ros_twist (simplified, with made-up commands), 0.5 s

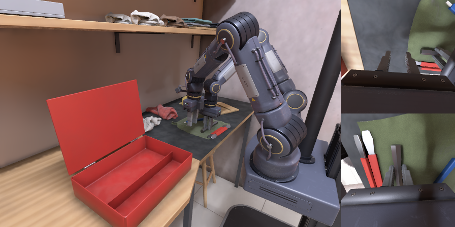R 403 -48 17, 0 0 -100, 99 -11 0, 17. L 430 85 87, 0 0 -100, -9 -100 0, 34. Base. Camera 57 845 471, 51 -77 -38, -83 -56 2

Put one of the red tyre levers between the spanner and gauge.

right_twist: {linear: {x: 0.000, y: 0.000, z: 0.001}, angular: {x: 0.00, y: 0.00, z: 0.00}}
right_gripper: {position: 0.032}
left_twist: {linear: {x: 0.000, y: 0.000, z: 0.000}, angular: {x: 0.00, y: 0.00, z: 0.00}}
left_gripper: {position: 0.034}
cmd_vel: {linear: {x: 0.000, y: 0.000}, angular: {z: 0.000}}
